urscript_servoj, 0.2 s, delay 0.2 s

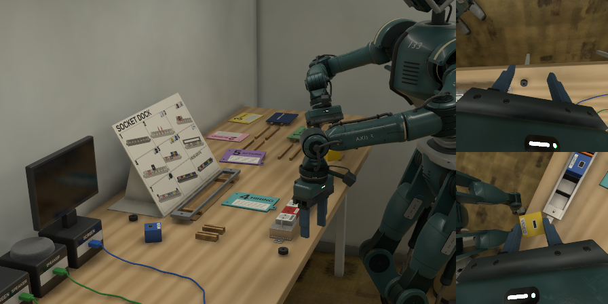R joints 60 46 -76 123 -97 70 -26, 328 -59 127, -12 46 -88, 99 15 -5, 43. L joints 76 57 -84 64 85 -81 -38, 523 464 104, -1 1 -100, 71 70 0, 66. Torso joints 431. Base. Camera 890 1785 757, -12 -94 -32, -99 13 -2
servoj([1.0387, 0.7996, -1.3203, 2.1502, -1.6943, 1.2213, -0.4512]) # right
rq_move(155) # right
servoj([1.3187, 1.0005, -1.4743, 1.1253, 1.4902, -1.4155, -0.6697]) # left
rq_move(102) # left
set_torso([0.431])
set_base([0.000, 0.000, 0.0000])

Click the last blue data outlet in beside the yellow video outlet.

servoj([1.0242, 0.7270, -1.3264, 2.1388, -1.7019, 1.1906, -0.5260]) # right
rq_move(178) # right
servoj([1.3188, 1.0011, -1.4741, 1.1263, 1.4905, -1.4157, -0.6694]) # left
set_base([0.000, 0.000, -0.0001])
